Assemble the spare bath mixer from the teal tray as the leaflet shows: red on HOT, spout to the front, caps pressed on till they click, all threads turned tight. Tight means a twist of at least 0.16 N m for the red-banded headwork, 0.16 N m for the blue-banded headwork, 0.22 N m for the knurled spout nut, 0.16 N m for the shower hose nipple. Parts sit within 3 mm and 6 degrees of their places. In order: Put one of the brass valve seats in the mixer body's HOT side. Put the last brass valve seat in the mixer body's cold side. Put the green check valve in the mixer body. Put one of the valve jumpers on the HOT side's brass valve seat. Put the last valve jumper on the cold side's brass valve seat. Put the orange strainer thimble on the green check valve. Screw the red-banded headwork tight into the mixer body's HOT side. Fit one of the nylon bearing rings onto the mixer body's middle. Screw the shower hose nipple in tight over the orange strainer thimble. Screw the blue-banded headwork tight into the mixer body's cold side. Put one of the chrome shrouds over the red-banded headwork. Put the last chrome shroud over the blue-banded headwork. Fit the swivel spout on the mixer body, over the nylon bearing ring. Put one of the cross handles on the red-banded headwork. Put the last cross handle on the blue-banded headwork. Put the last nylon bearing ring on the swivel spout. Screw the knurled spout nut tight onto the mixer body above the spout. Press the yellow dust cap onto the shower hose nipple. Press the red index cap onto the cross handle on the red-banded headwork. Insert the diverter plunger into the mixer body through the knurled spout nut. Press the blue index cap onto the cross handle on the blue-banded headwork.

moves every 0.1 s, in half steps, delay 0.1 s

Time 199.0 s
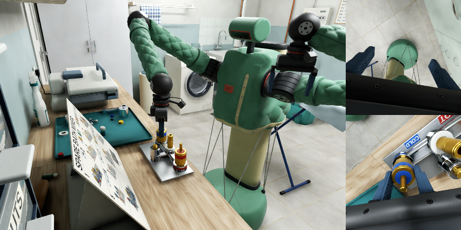C525 R493615459500600500482500402042e463502568 L606560438500600500405500530110e717552402

R499498503501582502500
R499498503501558502500
R499498503500532500500
R499498503500510500500
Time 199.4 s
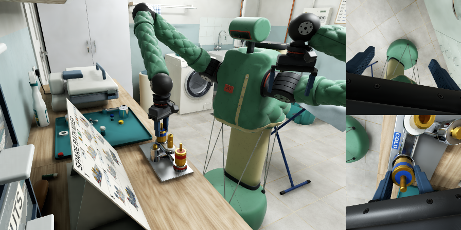C525 R493615459500600500433500425042e468496566 L607560438500600500405500530110e717552402

hold
hold
R499498503500500500510
R499498503500500500508
hold
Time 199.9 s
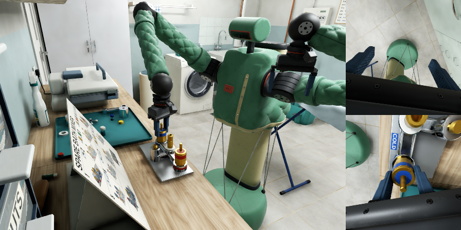C525 R493615459500600500432500427043e469496566 L607560438500600500405500530110e717552402

hold
hold
hold
R502496503500488500500
R502496503500466500500
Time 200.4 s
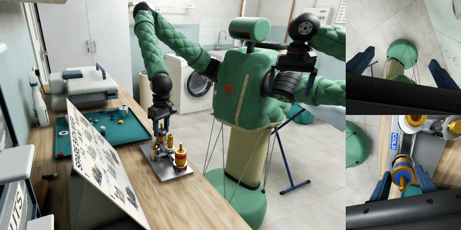C525 R493615458500600500433500426050e468496566 L607560438500600500405500530110e717552402

R499498503500440500500
R499498503500414500500
R499500503500400500500e464550501
R499498503500396500500
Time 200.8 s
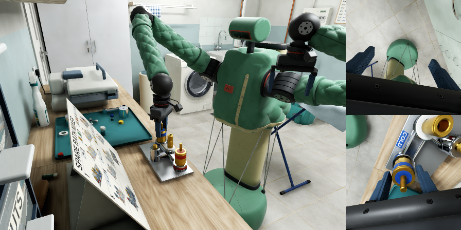C525 R493615459500600500478500402050e461504569 L606560438500600500405500530110e717552402

R501496502500394500500
R502498503500394500500e468552500
R502498503499394498500
R499498503499396498500e476548500
